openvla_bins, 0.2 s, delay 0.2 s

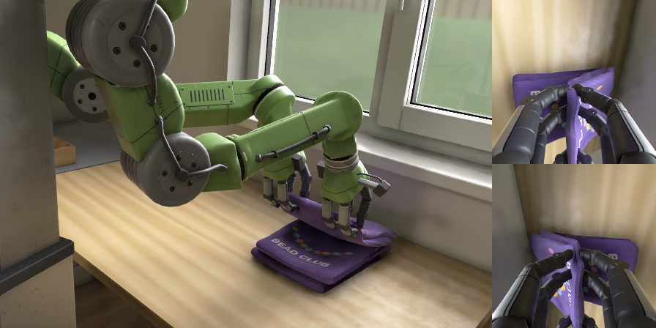R 203 115 935, 22 78 59, -64 57 -51, 4, tips 17 -7 146, 18 13 146, -18 12 147, -18 -8 146. L 97 79 1023, 22 78 59, 65 -56 51, 1, tips 20 5 146, 18 -12 145, -18 -9 146, -18 9 146. Base. Camera 513, 7 -94 -32

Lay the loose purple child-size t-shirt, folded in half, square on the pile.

122 137 124 127 128 129 0 128 128 128 128 128 128 128 128 128 128 128 128 122 137 125 125 127 128 0 128 128 128 128 128 128 128 128 128 128 128 128 128 128 128
